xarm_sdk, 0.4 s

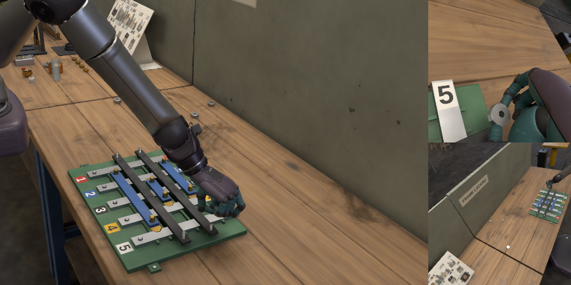R 485 -361 60, 0 -1 -100, 70 -71 1, 14, tips 17 26 107, 17 65 108, 7 45 63, -11 43 56, -22 42 51. Base. Camera -12 -1109 702, 48 75 -45, 86 -51 5
arm.set_servo_cartesian([485.5, -361.3, 60.3, 179.5, 0.1, 44.5])
arm.set_gripper_position(123)
arm.move_thumb(17.4, 26.2, 106.9)
arm.move_index(17.4, 65.3, 108.0)
arm.move_middle(6.7, 44.8, 63.0)
arm.move_ring(-10.5, 42.9, 56.0)
arm.move_little(-21.9, 41.7, 51.0)
base.move(0.0, 0.0, 0.0)

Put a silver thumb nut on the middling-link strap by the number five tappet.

arm.set_servo_cartesian([463.6, -363.3, 52.7, 179.8, 0.1, 44.6])
arm.set_gripper_position(0)
arm.move_thumb(17.1, 29.3, 104.7)
arm.move_index(18.4, 59.4, 106.0)
arm.move_middle(6.7, 44.8, 64.0)
arm.move_ring(-10.5, 42.9, 56.9)
arm.move_little(-21.9, 41.7, 52.0)
